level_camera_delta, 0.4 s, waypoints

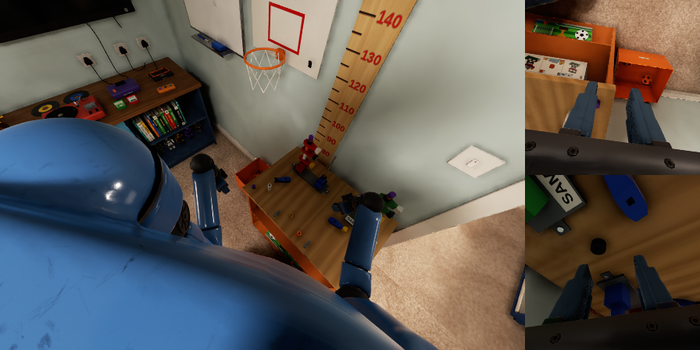R 363 778 316, -6 94 33, -92 8 -38, 50. L -178 720 381, 14 98 11, -64 0 76, 36. Base. Camera 1593, 0 85 53, 100 0 0

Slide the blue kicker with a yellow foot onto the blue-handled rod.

R505502443497449509500 L500500500 B500500500
